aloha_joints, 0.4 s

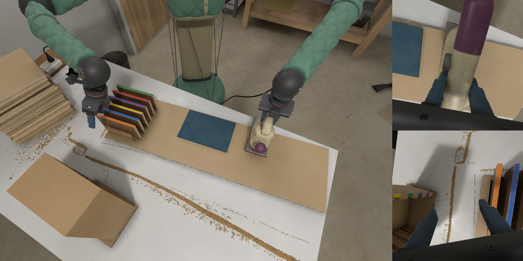R joints 86 55 -85 97 64 -98 -42, 862 -438 1049, 18 -37 -91, -97 10 -23, 70. L joints 95 39 -104 85 -85 80 -159, 899 224 989, 0 0 -100, 42 91 0, 34. Torso joints 707. Base. Camera 1306 -76 1669, -49 1 -87, 8 100 -3
[1.666, 0.675, -1.807, 1.492, -1.491, 1.392, -2.778, 0.31, 1.496, 0.957, -1.482, 1.686, 1.109, -1.705, -0.727, 0.64, 0.707, 0.000, 0.000, 0.000]

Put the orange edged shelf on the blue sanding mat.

[1.665, 0.673, -1.807, 1.486, -1.489, 1.395, -2.784, 0.22, 1.428, 1.121, -1.345, 1.722, 1.504, -1.671, -0.553, 0.64, 0.711, 0.000, 0.000, 0.001]
